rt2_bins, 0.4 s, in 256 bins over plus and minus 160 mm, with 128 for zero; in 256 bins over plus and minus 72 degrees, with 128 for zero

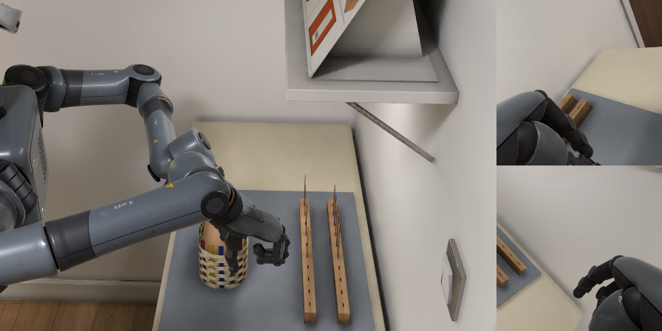R 517 -372 305, 0 0 -100, 100 0 0, 45, tips 17 5 123, 27 88 125, 6 44 74, -13 40 67. L 513 -100 133, 1 -8 -100, -79 62 -6, 0, tips 16 -38 123, 24 -52 125, 6 -45 64, -14 -42 56. Base. Camera 332 -1339 1134, 14 83 -54, 99 -17 0

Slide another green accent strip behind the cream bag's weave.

0 128 128 128 128 128 128 136 128 128 128 128 128 128 128 128 128 128 128 128 128 128 127 128 128 128 238 129 134 128 129 121 128 128 128 133 128 129 132 128 128 128
